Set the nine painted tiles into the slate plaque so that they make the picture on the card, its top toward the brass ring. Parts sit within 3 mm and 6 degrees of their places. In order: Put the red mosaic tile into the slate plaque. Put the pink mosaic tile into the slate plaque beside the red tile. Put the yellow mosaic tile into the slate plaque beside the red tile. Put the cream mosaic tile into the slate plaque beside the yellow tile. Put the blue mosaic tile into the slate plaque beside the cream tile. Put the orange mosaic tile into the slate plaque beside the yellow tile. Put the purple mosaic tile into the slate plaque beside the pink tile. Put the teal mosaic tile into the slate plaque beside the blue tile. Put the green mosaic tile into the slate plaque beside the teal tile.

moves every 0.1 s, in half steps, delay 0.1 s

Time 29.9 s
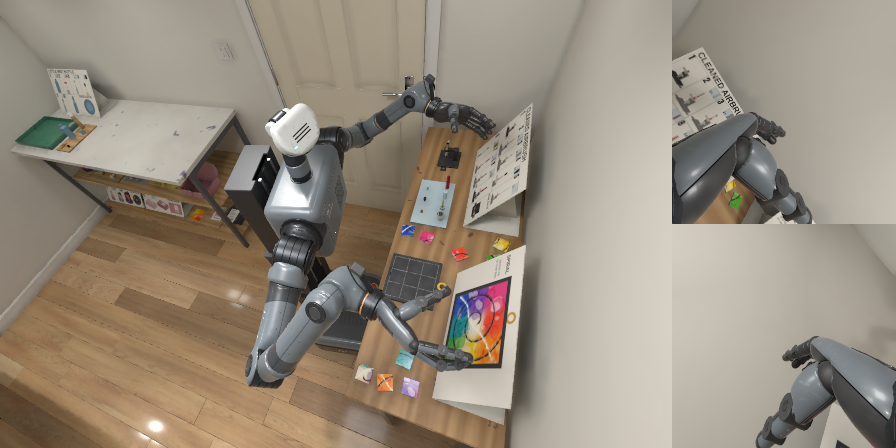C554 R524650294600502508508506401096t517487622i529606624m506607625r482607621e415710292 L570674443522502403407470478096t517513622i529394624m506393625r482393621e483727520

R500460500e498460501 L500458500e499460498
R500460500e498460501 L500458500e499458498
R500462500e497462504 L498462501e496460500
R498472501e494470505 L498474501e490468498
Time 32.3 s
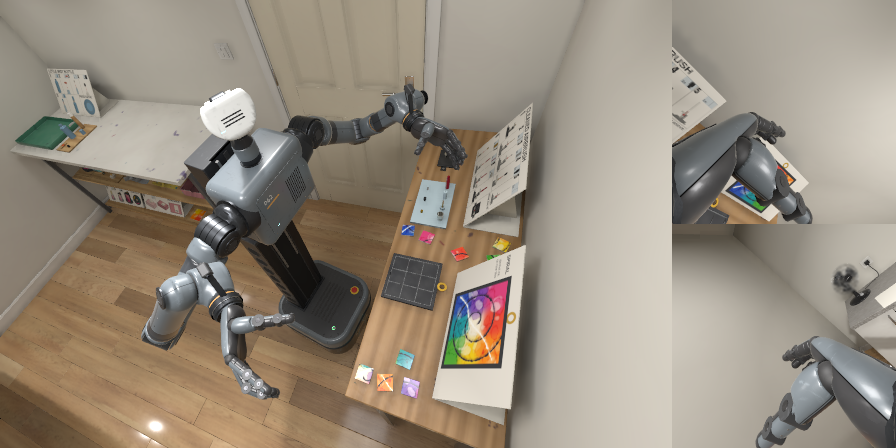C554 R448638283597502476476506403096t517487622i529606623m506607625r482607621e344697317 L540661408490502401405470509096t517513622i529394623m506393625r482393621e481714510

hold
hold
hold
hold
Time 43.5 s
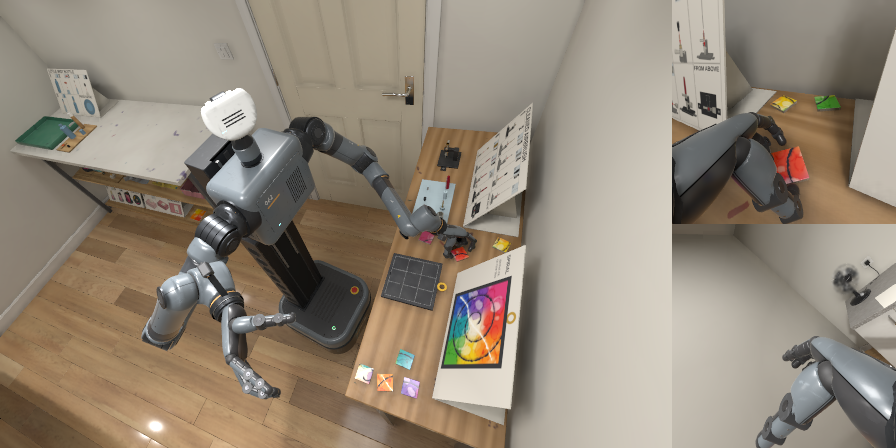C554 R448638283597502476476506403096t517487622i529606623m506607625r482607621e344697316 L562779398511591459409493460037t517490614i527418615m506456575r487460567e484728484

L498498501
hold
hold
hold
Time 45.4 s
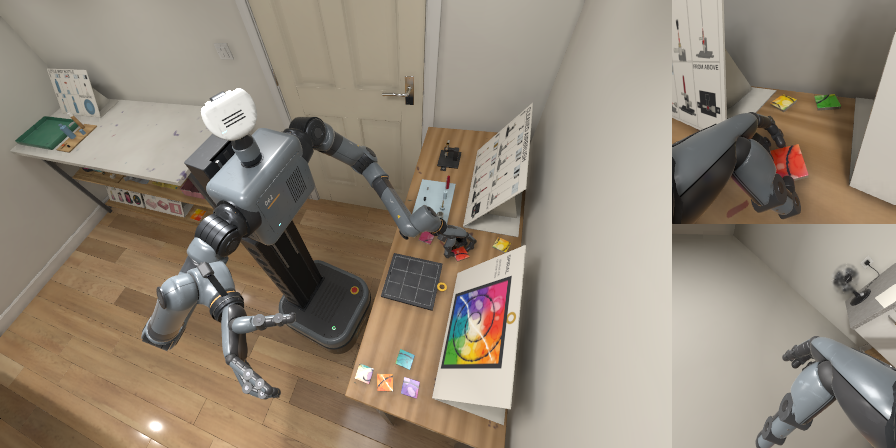C554 R448638283597502476476506403096t517487622i529606623m506607625r482607621e344697316 L562779398511591459409493460026t517483608i527425609m506456572r487460565e484728483

L500482500t501493499i500507498m500500497r500500497
L500472500i500508498m500500497
L500472500m500500497r500500497
L500482500
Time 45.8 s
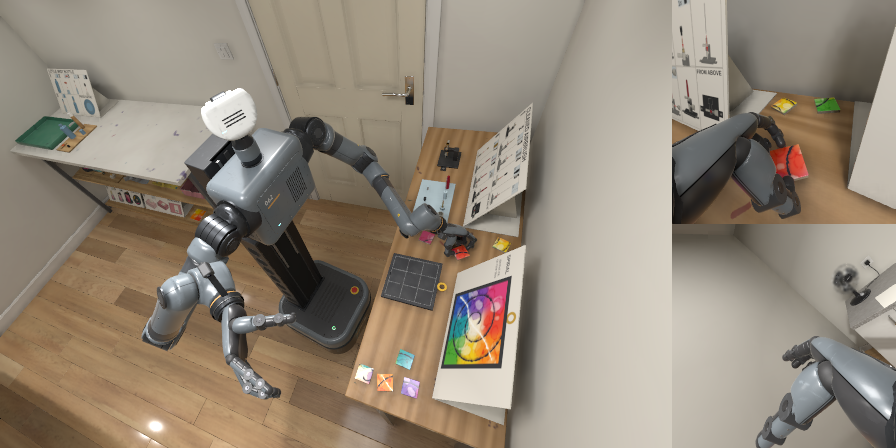C554 R448638283597502476476506403096t517487622i529606623m506607625r482607621e344697316 L562776398511591459409493460026t517483608i527425609m506456569r487460561e484728484

Lt501492498m500500497r500500497
hold
Lm500500497r500499498
hold
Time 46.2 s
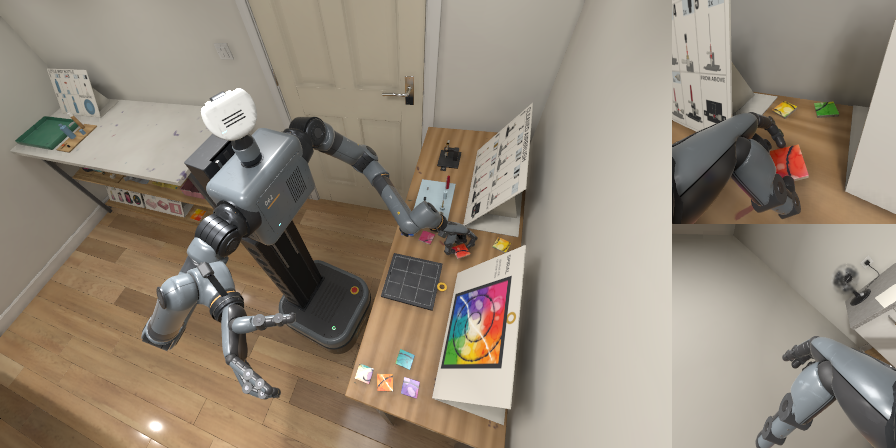C554 R448638283597502476476506403096t517487622i529606623m506607625r482607621e344697316 L562774398511591459409493460026t517483608i526426609m506456565r487459558e484728484

hold
L500496500500504500500m500499499r500499499
L500492500500510500500
L497488499500516500500
L495484494500524500500
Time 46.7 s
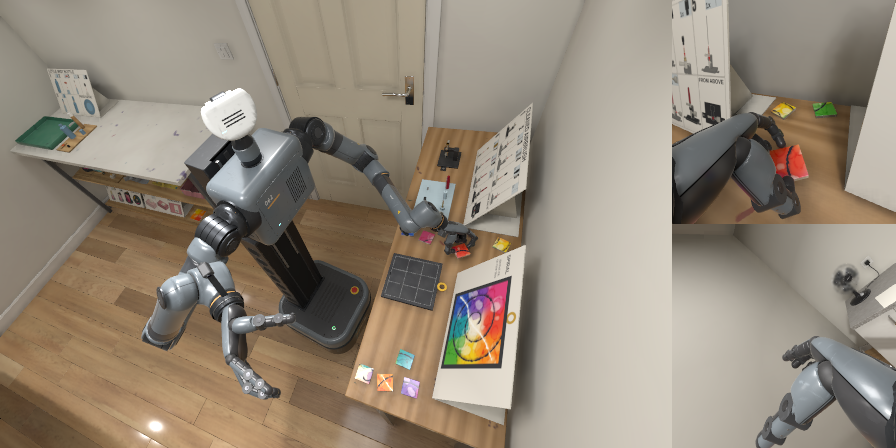C554 R448638283597502476476506403096t517487622i529606623m506607625r482607621e344697316 L562773398510591459407493463026t517483608i526426609m506455563r487458557e485727485

L493480490499530498500
L488480486499534498500e515476526
L486484485500536500500
L484486481500538500500
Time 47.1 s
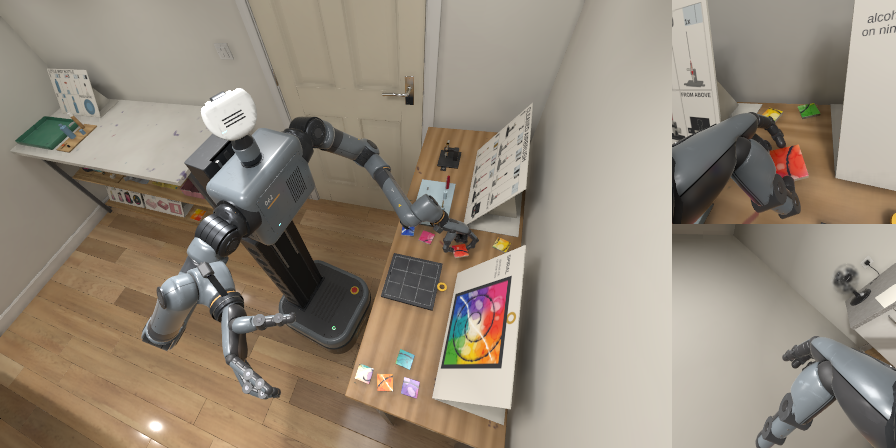C554 R448638283597502476476506403096t517487622i529606623m506607625r482607621e344697316 L560770397503591458402493480026t517483608i526426609m506455563r487458557e487724490

L484488481499538498500
L484488481499538498500
L484490481500538500500
L484492481500538500500
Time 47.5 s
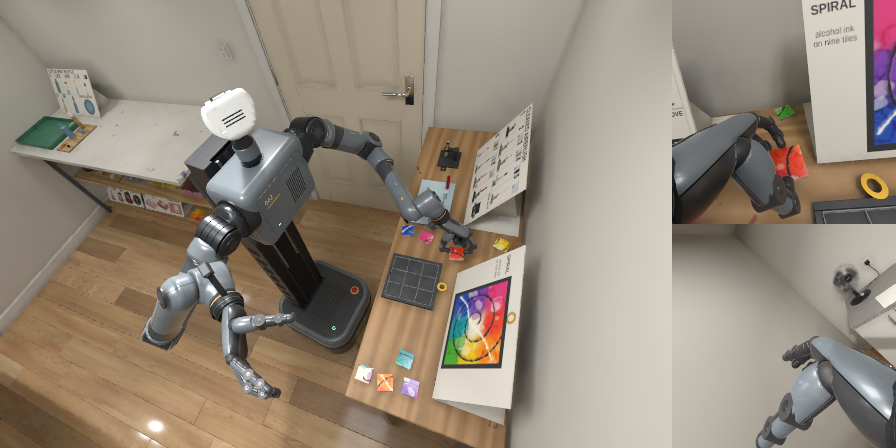C554 R448638283597502476476506403096t517487622i529606623m506607625r482607621e344697316 L556768393491591459400494507026t517483608i526426609m506455563r487458557e490719493

L484492481500536500500
L482494482500532500500
L483494484500532500500
L485496483500532500500
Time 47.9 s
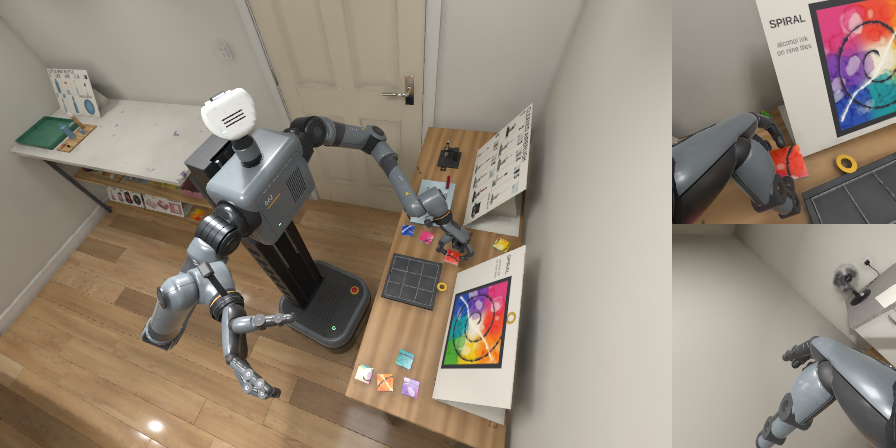C554 R448638283597502476476506403096t517487622i529606623m506607625r482607621e344697316 L552766388479591464407493537026t517483608i526426609m506455563r487458557e495713494

L486498485500530500500
L485498483500530500500
L482498482499532498500
L482498482499532498500
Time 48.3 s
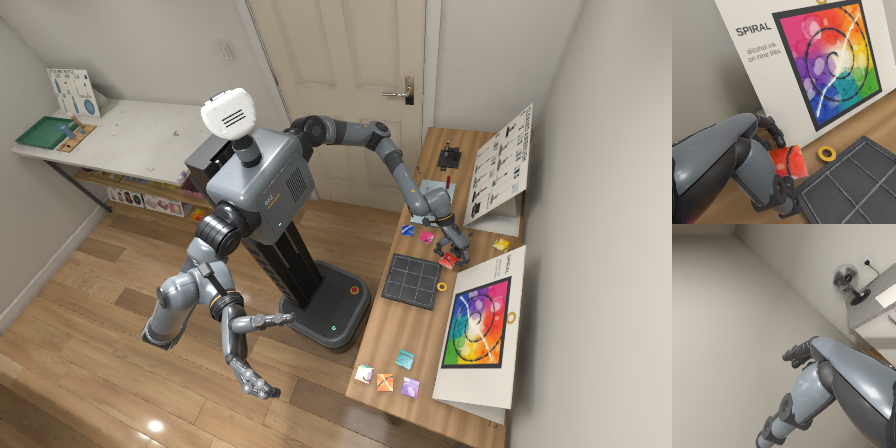C554 R448638283597502476476506403096t517487622i529606623m506607625r482607621e344697316 L548766385471591470418493558026t517483608i526426609m506455563r487458557e499709493

L482500482500534500500
L481500480500536500500
L480500481500536500500
L480500481500536500500
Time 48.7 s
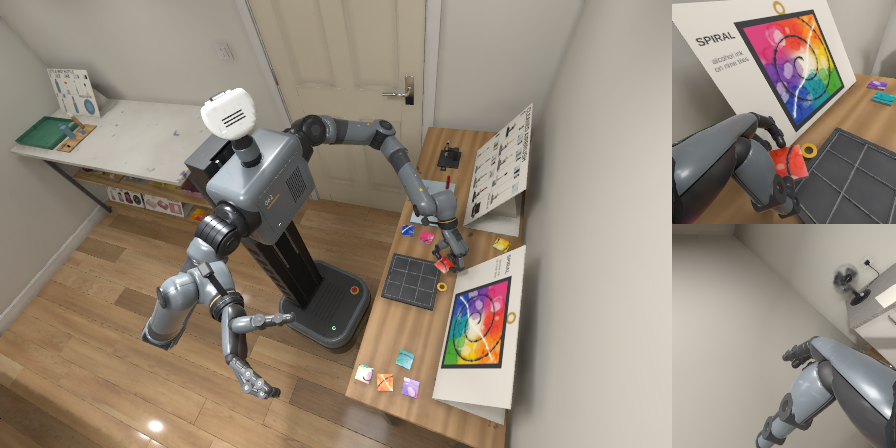C554 R448638283597502476475506403096t517487622i529606623m506607625r482607621e344697316 L544766381465591478436494577026t517483608i526426609m506455563r487458557e503705489

L480502481502536499500
L479504479502536499500
L479504479500536500500
L479504479500538500500
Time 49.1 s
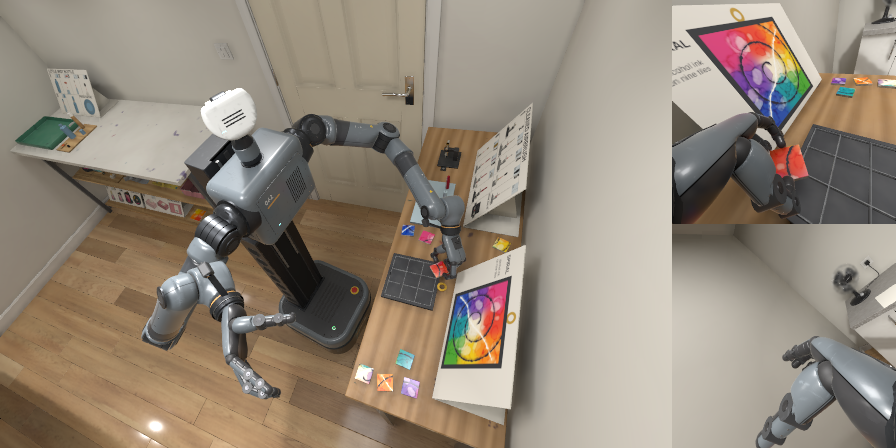C554 R448638283597502476475506403096t517487622i529606623m506607625r482607621e344697316 L540766378460591487456493589026t517483608i526426609m506455563r487458557e507704482

L480506481500538500500
L480506481500538500500
L478508482501538497500
L477508480501536497500
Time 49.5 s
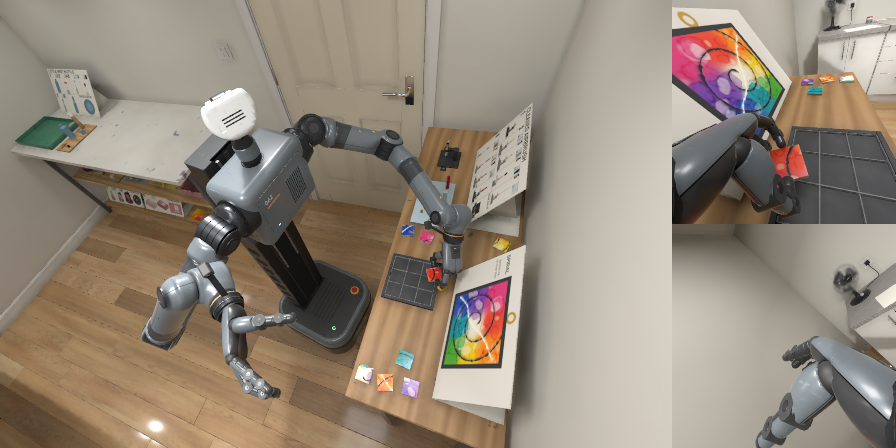C554 R448638283597502476475506403096t517487622i529606623m506607625r482607621e344697316 L535768374458591500486494599026t517483608i526426609m506455563r487458557e508705472

L480510483500534500500
L484510486500530500500
L488510488500524500500
L492508493500518500500
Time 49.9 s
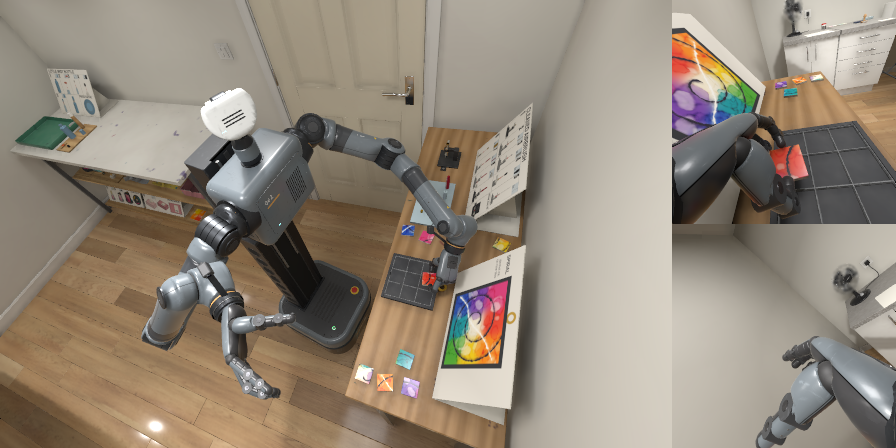C554 R448638283597502476475506403096t517487622i529606623m506607625r482607621e344697316 L531770371459591509509494599026t517483608i526426609m506455563r487458557e509705462

L496506497502510499500
hold
hold
L498500501500500500500
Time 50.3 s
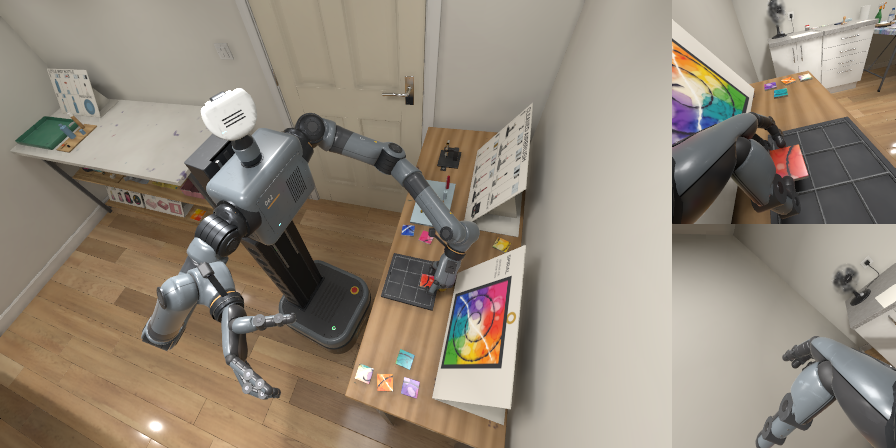C554 R448638283597502476475506403096t517487622i529606623m506607625r482607621e344697316 L530771369460591515520493598026t517483608i526426609m506455563r487458557e508705457

hold
hold
hold
hold
L500514504501502502500e502496490
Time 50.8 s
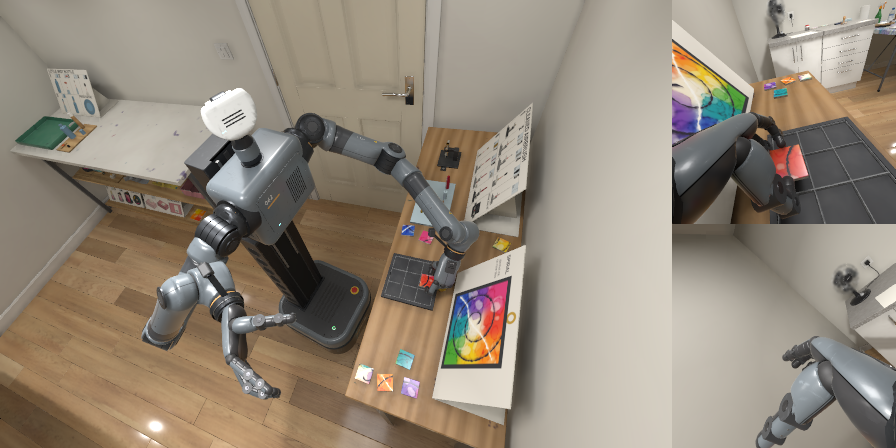C554 R448638283597502476476506403096t517487622i529606623m506607625r482607621e344697316 L529771370461591515520493598026t517483608i526426609m506455563r487458557e508705457

L500526509504504505500e499498480
L501524506
L501518502
L500514500
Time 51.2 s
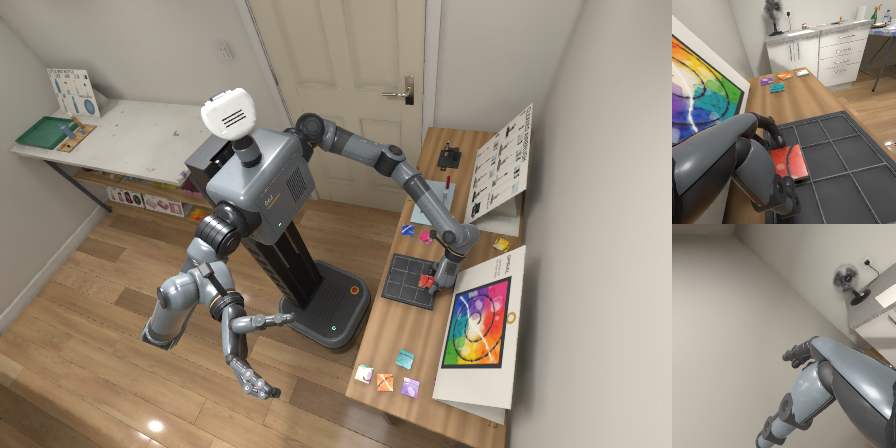C554 R448638283597502476476506403096t517487622i529606623m506607625r482607621e344697316 L529775371459590517522492597026t517483608i526426609m506455563r487458557e508705454

L498510501t501494499i499506498r500499500
L500506500t501498500i500502500r500499500
Lt500501500i500499500r500501500
L500500500t500502500i500498500r500501500
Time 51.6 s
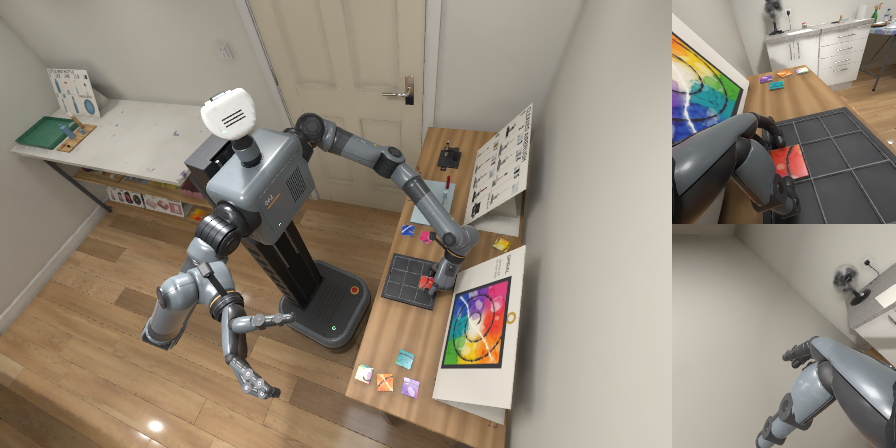C554 R448638283597502476476506403096t517487622i529606623m506607625r482607621e344697316 L529777371459590517522492597026t517483608i526426609m506455563r486457557e507705453

Li500497500
Lt500503501i500496501m500501503r500501502
Li500498500m500500506r500501505
Lt500501500m500500506r500502506
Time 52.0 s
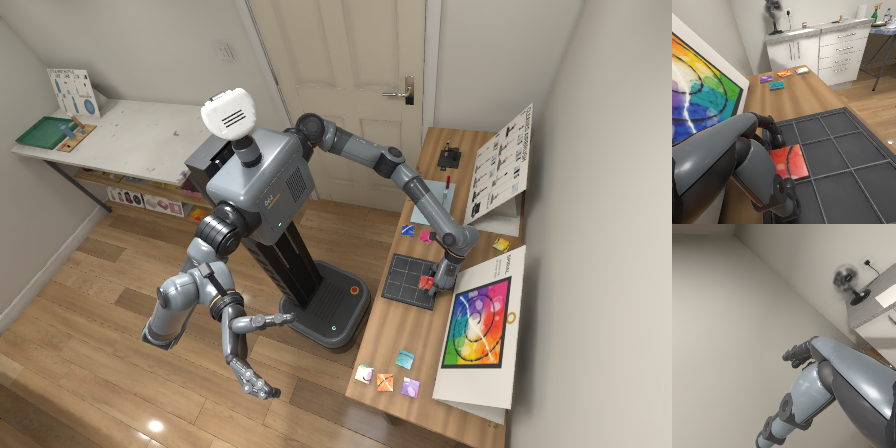C554 R448638283597502476476506403096t517487622i529606623m506607625r482607621e344697316 L529777371459590517522492597030t517485608i527422610m506455565r487459558e507705453

Lt500501500m500500506r500501506
Lm500501505r500500504
L500498500m500501504r500500503
L500490500m500500503r500500502
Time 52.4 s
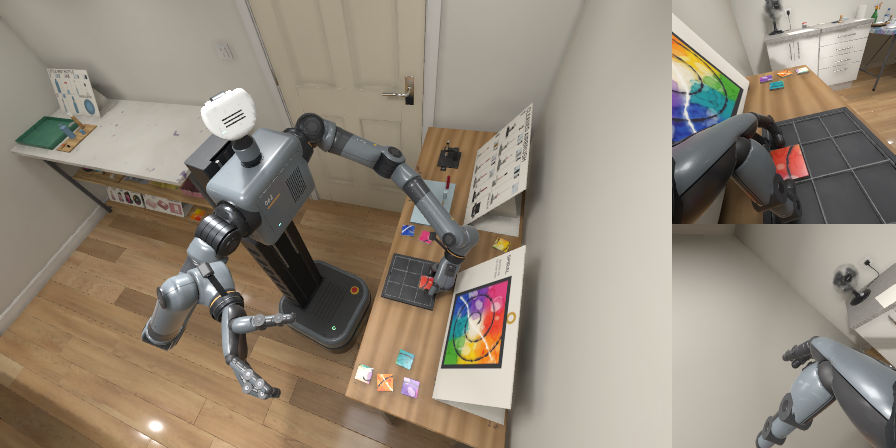C554 R448638283597502476476506403096t517487622i529606623m506607625r482607621e344697316 L529777371459590517522492597031t517486609i527422609m506456572r487460564e507705453

L500482500t500503503i500497504m500500502r500500502
L501476502503494496500t500504505i500495506
L501476506505488493500i500496505
L503478519508482489500
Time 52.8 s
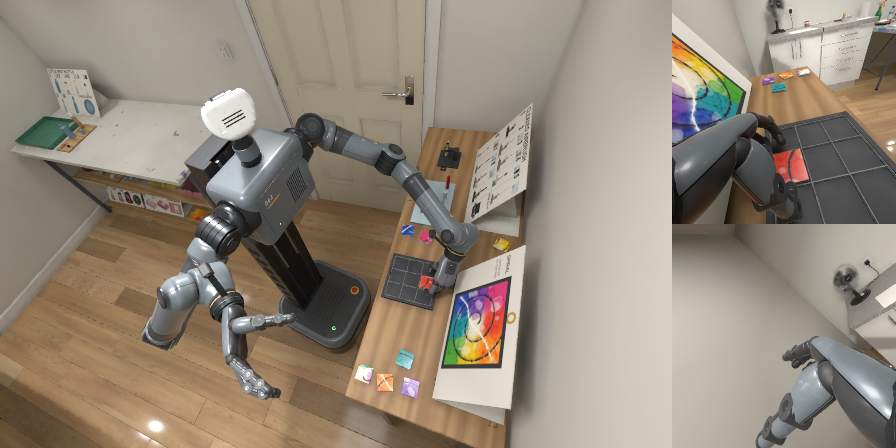C554 R448638282597502476476506403096t517487622i529606623m506607625r482607621e344697316 L530774371460590517519490598036t517489612i527418614m506456575r487460566e508705456

L502478528509478487500
L504480536508474485500
L504484540510472484500
L504490545510470484500
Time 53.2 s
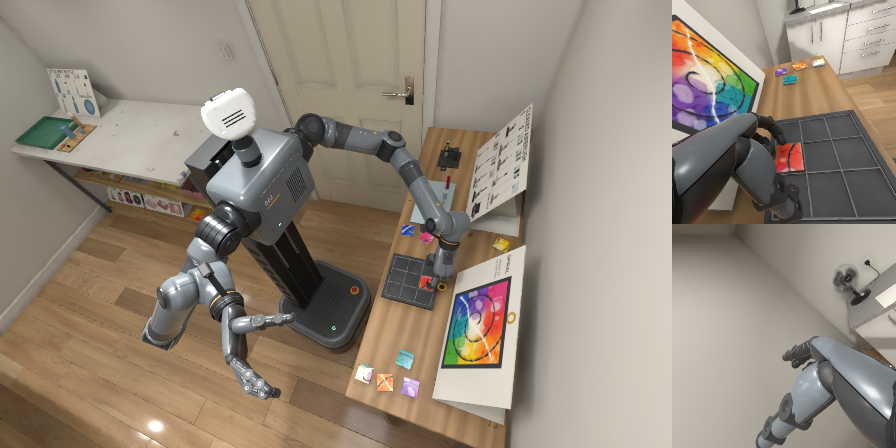C554 R448638283597502476476506403096t517487622i529606623m506607625r482607621e344697316 L531770377467593517500482598037t517490614i527417615m506456575r487460567e510702469

L506492544510470484500
L506494544508472485500e497478557
L504496545507472483500
L504496545507470483500
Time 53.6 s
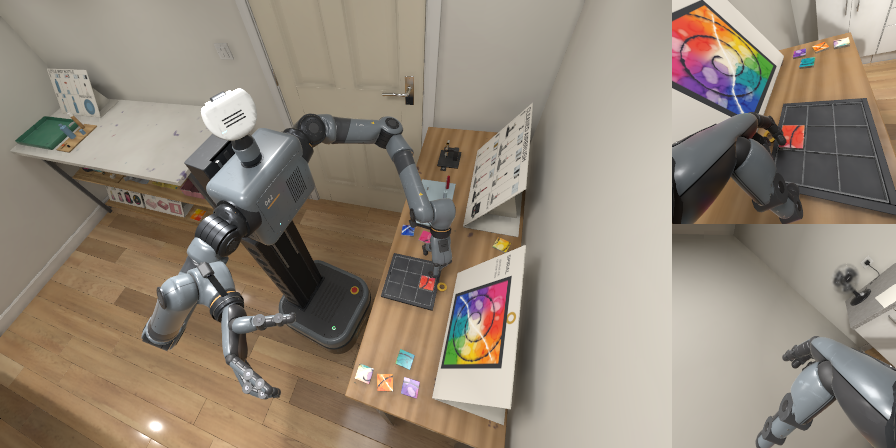C554 R448638283597502476476506403096t517487622i529606623m506607625r482607621e344697316 L532768386475595517479477595037t517490614i527417615m506456575r487460567e509698483

L504498545507470483500
L506500544505470484500
L504502545505468484500
L504502545505468484500
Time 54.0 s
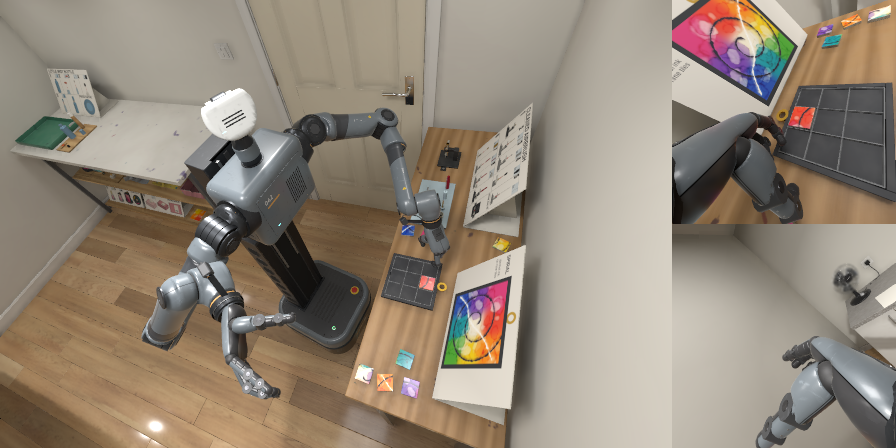C554 R448638283597502476476506403096t517487622i529606623m506607625r482607621e344697316 L534768396485597517453478585037t517490614i527417615m506456575r487460567e506696493

L504502545505470482500
L504504545505470482500
L504506545503470483500
L504508545501470484500
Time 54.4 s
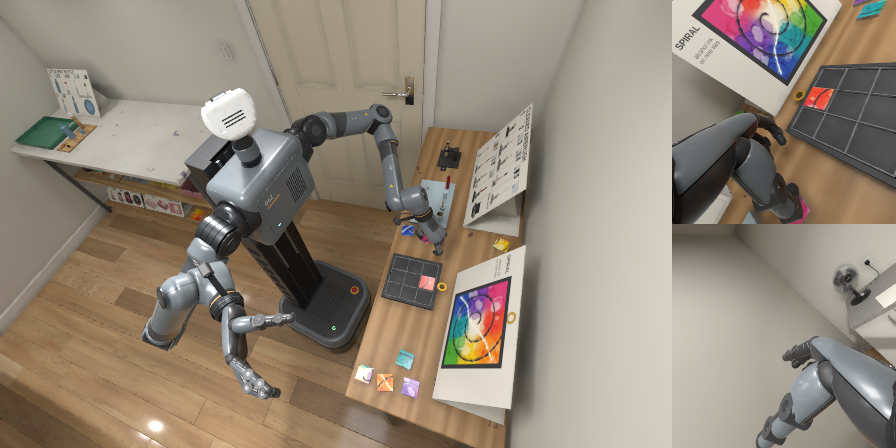C554 R448638283597502476476506403096t517487622i529606623m506607625r482607621e344697316 L535768405493598517434482573037t517490614i527417615m506456575r487460567e502697501

L504508545501468484500
L505510542500468482500
L504512540500470482500
L502514537501474484500e484510512
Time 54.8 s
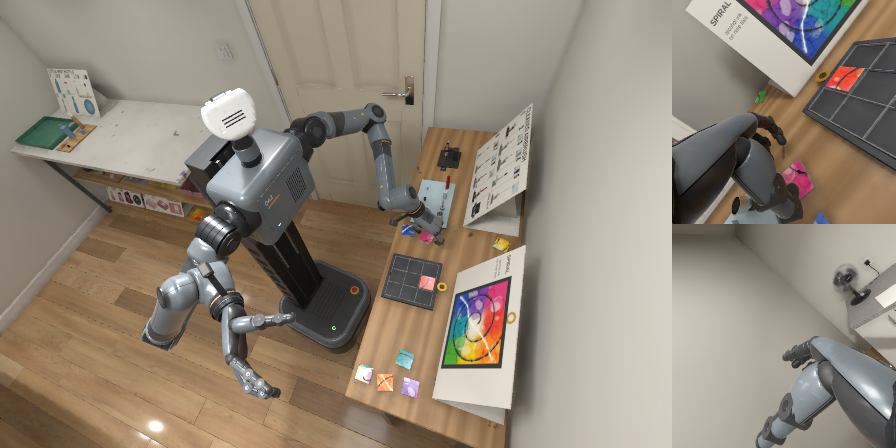C554 R448638283597502476476506403096t517487622i529606623m506607625r482607621e344697316 L536769414502599517417492555037t517490614i527417615m506456575r487460567e496699507

L503514530500478487500
L503514521500482491500
L500514513499486494500
hold
